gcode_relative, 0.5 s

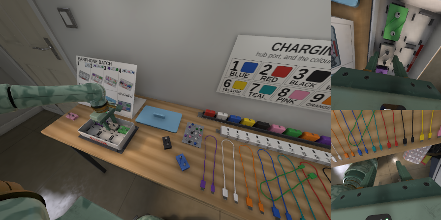R 304 -439 931, 1 0 -100, 0 -100 0, 56. L 440 423 789, 0 1 -100, -100 0 0, 40. Base. Camera 195 28 1259, 67 24 -70, 34 -94 0

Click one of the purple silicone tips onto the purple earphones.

T2 G91 G1 X12.7 Y-35.0 Z53.0 A0.0 B-0.1 C7.4 S40.1
